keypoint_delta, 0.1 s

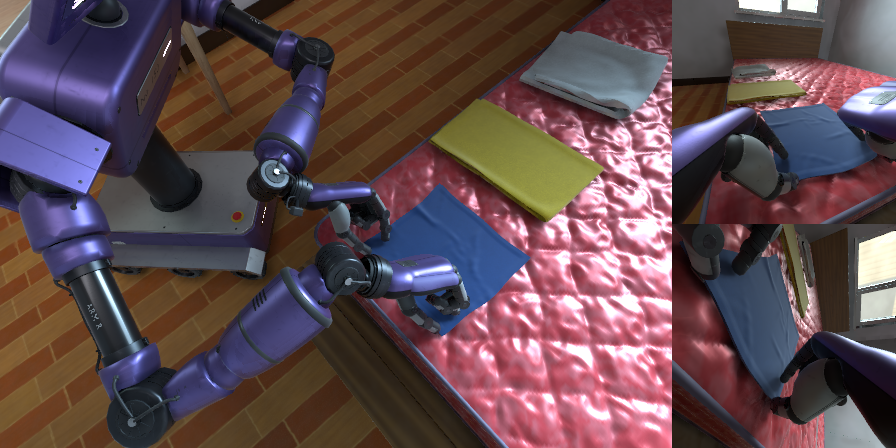R 138 919 241, 38 79 -49, 79 0 61, 19, tips 25 53 218, 26 119 220, 11 76 130, -17 71 116, -37 68 104. L -17 917 455, 36 80 -47, -80 0 -60, 18, tips 28 -53 218, 27 -118 220, 11 -76 130, -17 -70 115, -37 -68 104. Camera 1363, -11 86 49, 99 13 0

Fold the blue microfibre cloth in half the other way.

R500504499504501505493501497t501506500i501497499m500500500r500500500l501500500 L501503500503501503495501496t498496499i500500500m500499500r500500499l501500500
